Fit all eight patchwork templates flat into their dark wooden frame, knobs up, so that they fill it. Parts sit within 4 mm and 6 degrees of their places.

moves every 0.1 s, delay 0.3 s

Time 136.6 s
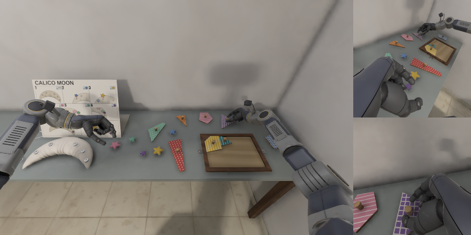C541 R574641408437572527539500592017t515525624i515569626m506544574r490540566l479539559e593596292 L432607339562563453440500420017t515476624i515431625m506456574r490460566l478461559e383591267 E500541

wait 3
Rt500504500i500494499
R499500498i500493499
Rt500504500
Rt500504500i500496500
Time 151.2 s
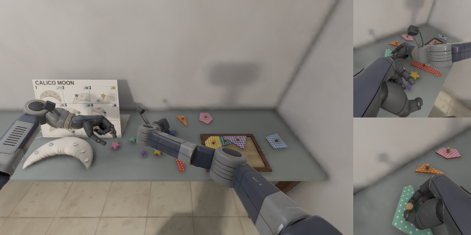C541 R471636388460572557582501558002t515535624i516560625m507544572r491541564l479539558e536596305 L433607339562563453440500420017t515476624i515431625m506456574r490460566l478461559e383591267 E500541

R551487488500490500500e562510487
R551487488500490500500e559508481
R552489487500490500500e555507476
R552491487500491500500e552505472
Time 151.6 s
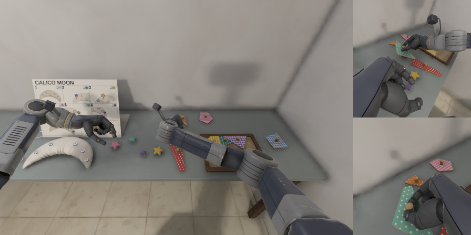C541 R489628384454572552575500566003t515534624i516560625m507544572r491541564l479539558e558599304 L433607339562563453440500420017t515476624i515431625m506456574r490460566l478461559e383591267 E500541

R553495488500493500500e547504469
R553498488500494500500e543502466
R553499487500494500500e540500463
R553499487500494500500e537497462
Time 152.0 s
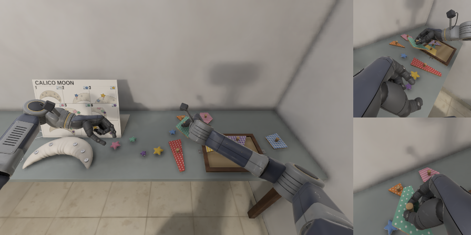C541 R511624378447572545565500576003t515534624i516560625m507544572r491541564l479539558e583602294 L432607339562563453440500420017t515476624i515431625m506456574r490460566l478461559e383591267 E500541

R553499487500494500500e535493462
R553499487500495500500e532488462
R553500487500495500500e529484463
R553502488500496500500e526481465
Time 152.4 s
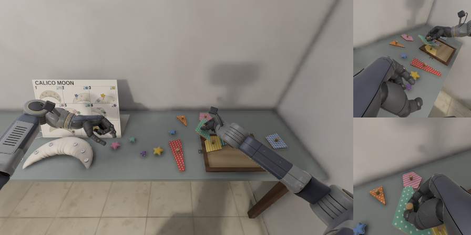C541 R534624373444572540558500582003t515534624i516560625m507544572r491541564l479539558e601603278 L432607339562563453440500420017t515476624i515431625m506456574r490460566l478461559e383591268 E500541

R553504488500497500500e522479467
R552505487e518478469
R552506487500499500500
R551507487499499500500
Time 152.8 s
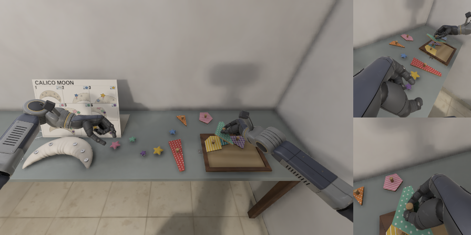C541 R557624368441572537552499585003t515534624i516560625m507544572r491541564l479539558e614596261 L432606339562563453440500420017t515476624i515431625m506456574r490460566l478461559e383591268 E500541

R547509488500499500500
R541510490500499500500
R528513493
R515515495e499505496
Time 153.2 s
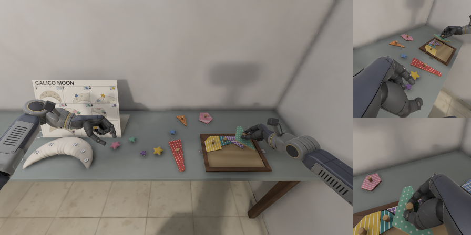C541 R580628362440572535551500586003t515534624i516560625m507544572r491541564l479539558e621587248 L432607339562563453440500420017t515476624i515431625m506456574r490460566l478461559e383591268 E500541

R506514497e498506499
R502509498e498505501
R500504499
hold
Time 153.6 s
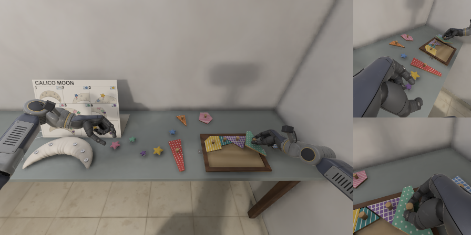C541 R591634360440572535550500587003t515534624i516560625m507544572r491541564l479539558e622585243 L432607340562563453440500420017t515476624i515431625m506456574r490460566l478461559e382591268 E500541

hold
hold
hold
R499499499
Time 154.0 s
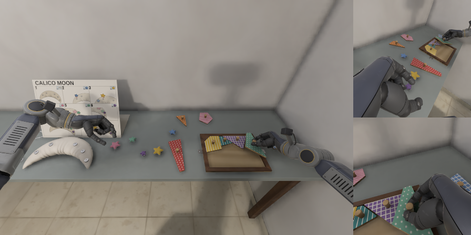C541 R591636360440572535550500587003t515534624i516560625m507544572r491541564l479539558e622587243 L432607339562563453440500420017t515476624i515431625m506456574r490460566l478461559e383591268 E500541

hold
R499499499
hold
hold
hold
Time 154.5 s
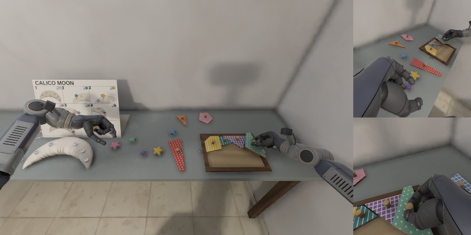C541 R591636360440572535550500587003t515534624i516560625m507544572r491541564l479539558e622587243 L432607339562563453440500420017t515476624i515431625m506456574r490460566l478461559e383591268 E500541

R500503496501502499500
R499506493501504499500
R498507491501505499500e499504493
R498506492501505499500e497508493
R499505495501504500500e497508495
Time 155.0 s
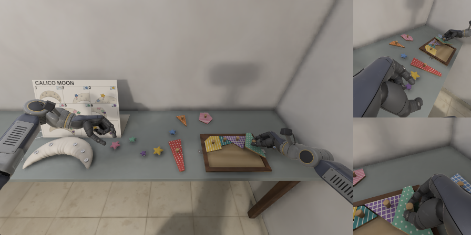C541 R591637359441572536551499586003t515534624i516560625m507544572r491541564l479539558e622587242 L432607339562563453440500420017t515476624i515431625m506456574r490460566l478461559e383591268 E500541

R500505498e498504500
R500505499500500500500e499502502
R500504500e499502502
R500504500
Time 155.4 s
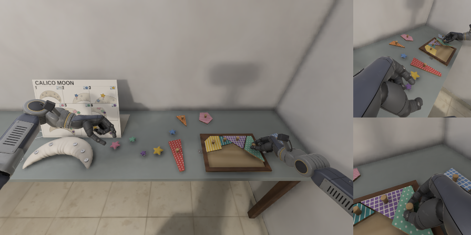C541 R590639357444572541557498582003t515534624i516560625m507544572r491541564l479539558e621589239 L432607340562563453440500420017t515476624i515431625m506456574r490460566l478461559e383591268 E500541

R500503499
R500502500
R501500502
R500499503
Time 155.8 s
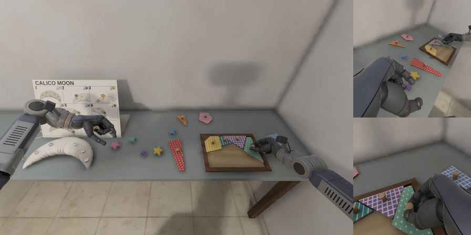C541 R590642357444572541557498582003t515534624i516560625m507544572r491541564l479539558e620591239 L432607340562563453440500420017t515476624i515431625m506456574r490460566l478461559e383591268 E500541

R501499502
R501500502
R501500502
R501500502
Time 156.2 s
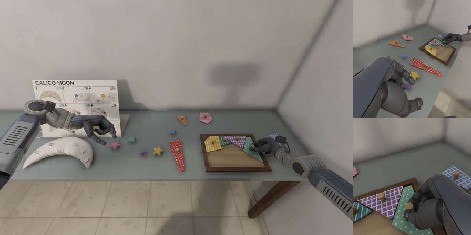C541 R591643358444572541557498582003t515534624i516560625m507544572r491541564l479539558e620591240 L432607340562563453440500420017t515476624i515431625m506456574r490460566l478461559e383591268 E500541

R501500502
R500500502
hold
hold
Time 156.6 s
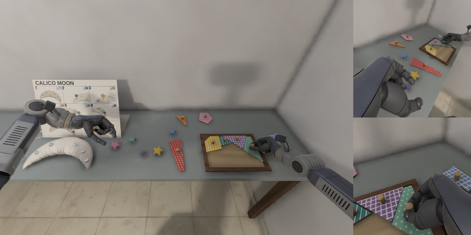C541 R591643359444572541557498582003t515534624i516560625m507544572r491541564l479539558e620590241 L432607340562563453440500420017t515476624i515431625m506456574r490460566l478461559e383591268 E500541

hold
Rt500501500i500499500m500500499
R500499499t500499500i500499500m500499500
Rt500498500i500502500m500500501
Rt500497500i500503500m500500501
Rt500496500i499505500
Rt500492500i499508500
Rr500500501l500500501
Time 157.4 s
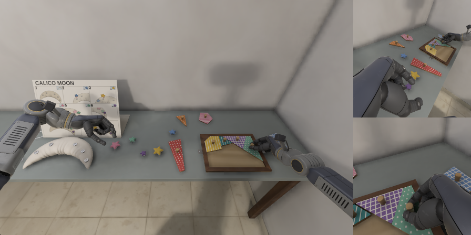C541 R591643360444572541557498582004t515533625i516560626m507544573r491541564l479539558e620590242 L432607340562563453440500420017t515476624i515431625m506456574r490460566l478461559e383591268 E500541

Rm500500501
Rr500500501
hold
hold
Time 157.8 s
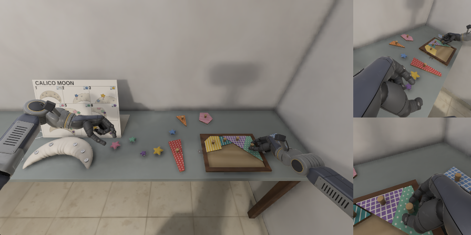C541 R591643360444572541557498582014t515526624i515567625m507544573r491541564l479539558e620590242 L432607340562563453440500420017t515476624i515431625m506456574r490460566l478461559e383591268 E500541

R500498499r499500501
R500497499
R500494499
R500488499
R500482499
R503479497500502500500
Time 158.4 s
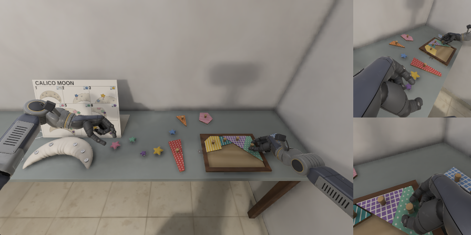C541 R591642360444572541557498582017t515525624i515569625m507544574r490541566l479539559e620590242 L432607340562563453440500420017t515476624i515431625m506456574r490460566l478461559e383591268 E500541

R509481494500506500500
R516485491500510500500e497507486
R523491488500514501500e494513483
R531494485500517501500
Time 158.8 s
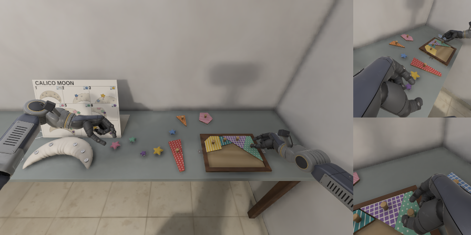C541 R592636359445572541558498581017t515525624i515569625m507544574r490541566l479539559e621588240 L432607339562563453440500420017t515476624i515431625m506456574r490460566l478461559e383591268 E500541

R536495483499518501500
R540494481499517501500
R544494479500515501500e496501481
R546494479500512500500e500493482
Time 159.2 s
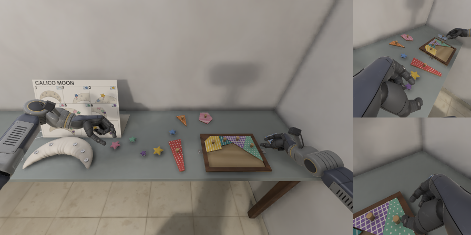C541 R602631355454572552573498568017t515525624i515569625m507544574r490541566l479539559e619594232 L432607340562563453440500420017t515476624i515431625m506456574r490460566l478461559e383591268 E500541

R545494479500508500500e502488484
R537495483500505500500e503487488
R527496488500503500500e503488493
R515497493
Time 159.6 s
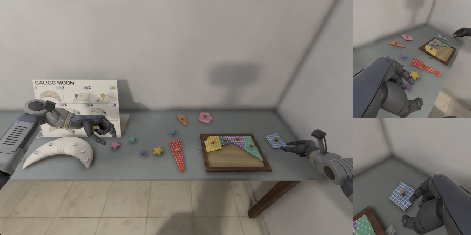C541 R622628347466572561587500549017t515525624i515569625m507544574r490541566l479539559e616595224 L432607340562563453440500420017t515476624i515431625m506456574r490460566l478461559e383591268 E500541

hold
hold
hold
R498502506
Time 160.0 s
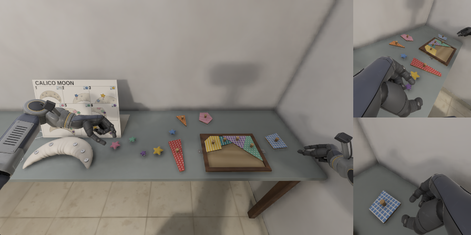C541 R634627342469572562589500545017t515525624i515569625m507544574r490541566l479539559e617590219 L432607340562563453440500420017t515476624i515431625m506456574r490460566l478461559e382591268 E500541

R496506515
R493510527
R491513537500501500500e501513537
R490515540e500512541
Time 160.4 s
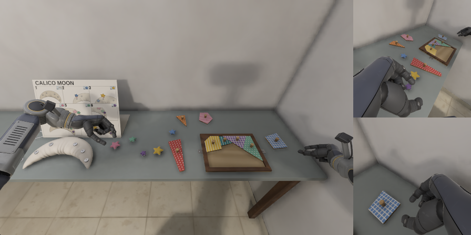C541 R634627343469572562589500545017t515525624i515569625m507544574r490541566l479539559e617591221 L432607340562563453440500420017t515476624i515431625m506456574r490460566l478461559e383591268 E500541

R490515538e497511540
R492514530500501499500e495510532
R494513521e495509524
R496513513e495508516
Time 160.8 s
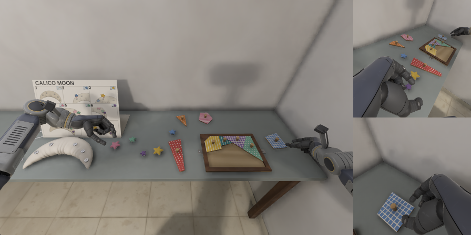C541 R631633358469572562590500545017t515525624i515569625m507544574r490541566l479539559e618595235 L432607340562563453440500420017t515476624i515431625m506456574r490460566l478461559e383591268 E500541

R498512508e495507510
R499509504e496505507
R499506502e498503504
hold
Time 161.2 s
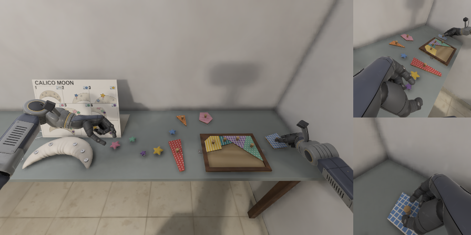C541 R628639368470572562590500544017t515525624i515569625m507544574r490541566l479539559e616599246 L432607339562563453440500420017t515476624i515431625m506456574r490460566l478461559e383591268 E500541

hold
R500499499
hold
Rt500504500i501495500m499500500
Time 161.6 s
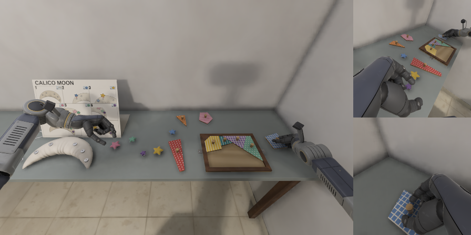C541 R627642370470572562590500544017t515525624i515569625m507544574r490541566l479539559e615600248 L432607339562563453440500420017t515476624i515431625m506456574r490460566l478461559e383591268 E500541

R500500499t500505500
R500501500t499505500i500494500
Rt500505500i500495500
Rt500504500i500494500
Rt500504500i500494500
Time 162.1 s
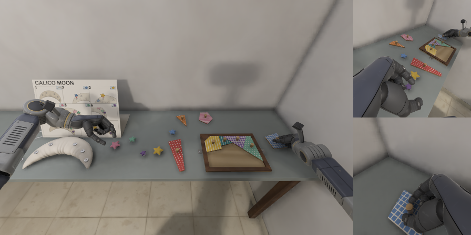C541 R628643370470572562590500544011t515529624i516565626m506544574r490541566l479539559e615600247 L432606339562563453440500420017t515476624i515431625m506456574r490460566l478461559e383591268 E500541

Rt500505500i500498500
Rt500502499i500497499r500500499
R500499499m500500499r500500498l500500499
R500496499m500500498
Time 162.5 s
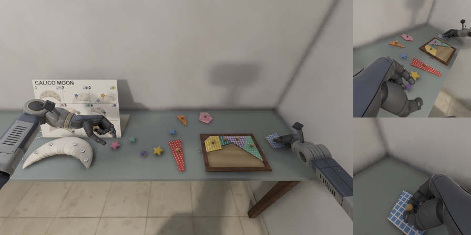C541 R628643370470572562590500544005t515532625i515560626m506544574r490541566l479539559e615600248 L432606339562563453440500420017t515476624i515431625m506456574r490460566l478461559e383591268 E500541

R500491499l500500499
R499483498
R496478497
R486477495500501500500
R476478492e500500495
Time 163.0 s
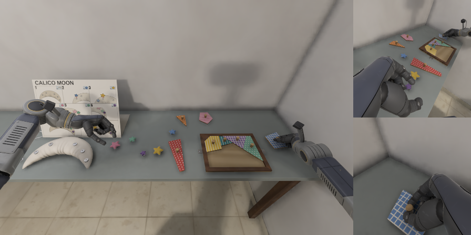C541 R628641370470572562590500544005t515532624i516559626m506544573r490540564l478539558e615600248 L432606339562563453440500420017t515476624i515431625m506456574r490460566l478461559e382591268 E500541

R465479488500501500500e498504494
R456481485500501500500e495509495
R451484484500502501500e492513497
R450487484500502501500e491513501
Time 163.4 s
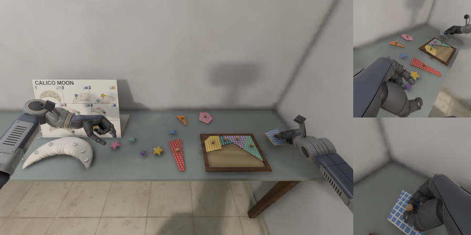C541 R622632368471572563590500543005t515532624i516559626m506544572r490540564l478539558e616599245 L432607339562563453440500420017t515476624i515431625m506456574r490460566l478461559e382591268 E500541

R450492484e490514504
R449497484500501500500e488516507
R448499483500502500500e487516510
R448500483500502500500e486516514
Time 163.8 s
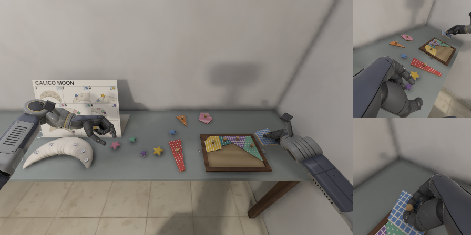C541 R602625361472572564592500540005t515532624i516559626m506544572r490540564l478539558e613604244 L432607340562563453440500420017t515476624i515431625m506456574r490460566l478461559e383591268 E500541

R448502483e484516516
R448504483500501501500e482515519
R449507484500502501500e480515521
R450510484500502500500e477515521
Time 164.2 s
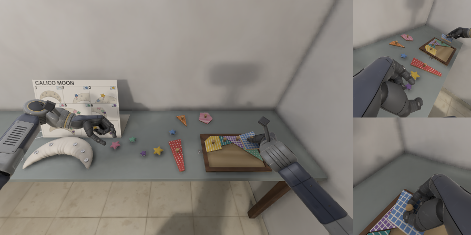C541 R580624354474572565593500537005t515532624i516559626m506544572r490540564l478539558e607611247 L432607340562563453440500420017t515476624i515431625m506456574r490460566l478461559e383591268 E500541

R454512485e476514519
R460513486500501500500e478513515
R473516490e484510508
R485517494e491506501
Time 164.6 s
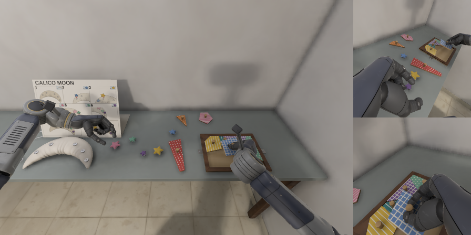C541 R557627347476572565594500535005t515532624i516559626m506544572r490540564l478539558e598618255 L432607340562563453440500420017t515476624i515431625m506456574r490460566l478461559e383591268 E500541

R494514497e496503498
R499509499e499501497
R501504499e500500498
R500501499
